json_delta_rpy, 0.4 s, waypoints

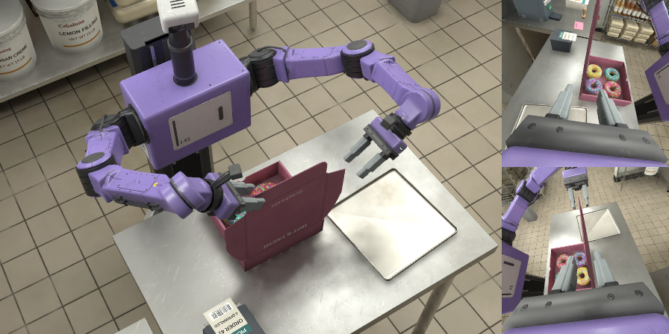R 561 -82 1235, 1 77 -64, 100 0 0, 34. L 562 211 1142, -1 -82 -57, -100 1 0, 46. Base. Camera 1240 -462 2440, -51 28 -81, 51 86 -2

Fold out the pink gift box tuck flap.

{"right": {"position": {"x": -1.8, "y": 18.9, "z": -15.9}, "rotation": {"roll": 0.1, "pitch": -2.5, "yaw": 0.0}, "grip": 0.07}, "left": {"position": {"x": -0.1, "y": -0.3, "z": 0.1}}}
